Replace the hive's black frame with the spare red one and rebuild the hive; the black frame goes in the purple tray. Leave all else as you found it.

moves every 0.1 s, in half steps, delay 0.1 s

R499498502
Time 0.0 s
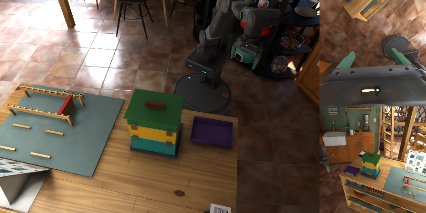C550 R600694478500600500428500569110e598662566

R498494504
R498486504e500488500
R501476503e499474502
R501466503e499464502
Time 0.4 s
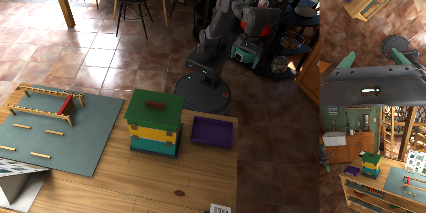C550 R600691477500600500428500569110e598659566

R500456504e500462500
R498448504e502462496
R499450502e502462496
R499454502e500458500
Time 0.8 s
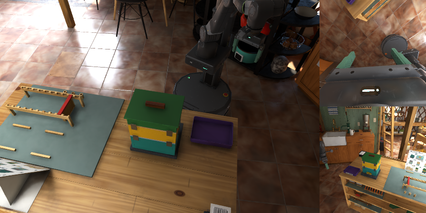C550 R600680478500600500428500569110e598650566

R498456504e500458500
R498456504e500458500
R501454503e500458500
R501454503e500458500
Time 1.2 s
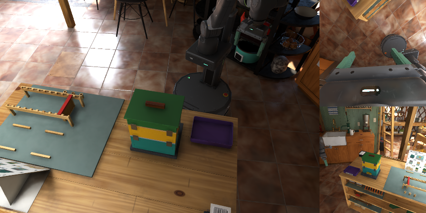C550 R600669477500600500428500569110e598640566

R498456504e500458500
R498456504e500458500
R499454502e500458500
R501454503e500458500
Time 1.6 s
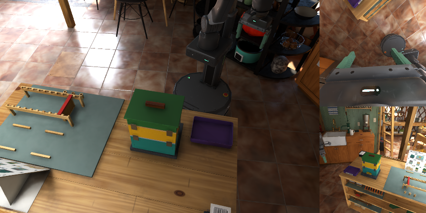C550 R600661477500600500428500569110e598631566

R500456504e500458500
R498456504e500458500
R498454504e500458500
R499456502e500458500
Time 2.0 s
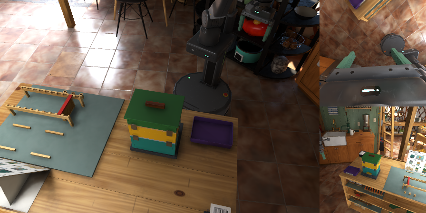C550 R600651478500600500428500569110e598621566

R501464503e499456502
R500474504e500462504
R498484504e499480502
R498494504
